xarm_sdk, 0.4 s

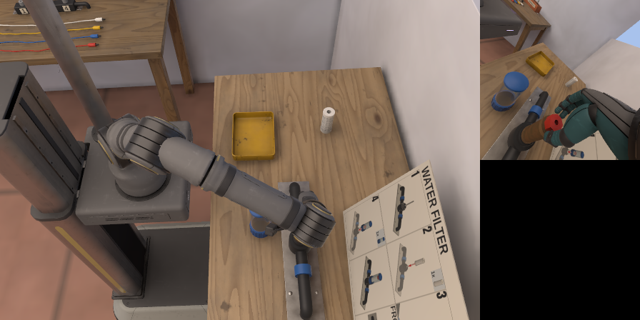R 464 -166 178, 0 0 -100, 19 98 -1, 35, tips 12 16 105, 18 63 105, 3 63 105. Base. Camera 364 -583 1053, -4 55 -83, 100 -2 -6
arm.set_servo_cartesian([464.0, -166.4, 178.1, -179.7, -0.2, 168.9])
arm.set_gripper_position(364)
arm.move_thumb(12.5, 15.6, 104.9)
arm.move_index(17.6, 62.7, 105.5)
arm.move_middle(3.4, 62.8, 105.2)
base.move(0.0, 0.0, 0.0)

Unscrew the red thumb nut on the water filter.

arm.set_servo_cartesian([463.9, -166.8, 178.8, -179.6, 0.1, 109.7])
arm.set_gripper_position(365)
arm.move_thumb(12.5, 15.1, 104.9)
arm.move_index(17.6, 62.4, 105.4)
arm.move_middle(3.3, 62.5, 105.2)
